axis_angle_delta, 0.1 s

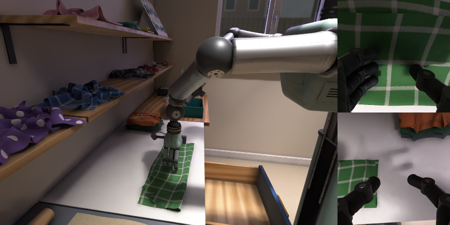R 552 -246 956, 53 1 -85, 2 -100 0, 37, tips 0 -28 145, 23 102 130, 0 27 147, -23 103 129. L 555 53 784, 1 1 -100, -4 -100 -1, 42, tips 0 31 145, 23 -29 146, 0 -29 147, -23 -29 147. Base. Camera 445 797 1268, 16 -93 -32, -98 -18 2

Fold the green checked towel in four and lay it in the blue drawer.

right position: 0.0 0.0 0.0; thumb: 0.0 0.0 0.0; index: 0.0 0.0 0.0; middle: 0.0 0.0 0.0; ring: 0.0 0.0 0.0
left position: 0.0 0.0 -0.6; rotation: -0.56 -0.77 -0.30 0.1; gripper: 4.2; thumb: 0.0 0.0 0.0; index: 0.0 0.0 0.0; middle: 0.0 0.0 0.0; ring: 0.0 0.0 0.0
base: 0.0 0.0 0.0
